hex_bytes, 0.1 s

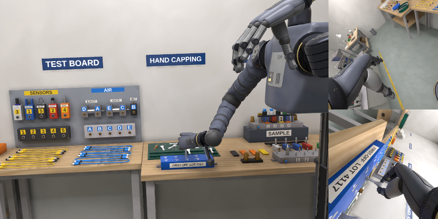R 87 413 1389, -2 30 95, -100 5 -4, 7, tips 16 29 125, 16 57 126, 7 45 63, -10 43 56, -22 42 50. L 213 20 635, 0 100 0, 100 0 2, 96, tips 15 12 123, 21 -106 124, 4 -106 125, -13 -107 122, -28 -104 102. Base. Camera 505, -1 17 99, 100 4 0

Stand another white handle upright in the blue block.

81F80080B800800800FFF800800800800800800800800800800800800800800800800800800800800800000800800800800800800800800800800800800800800800800800800
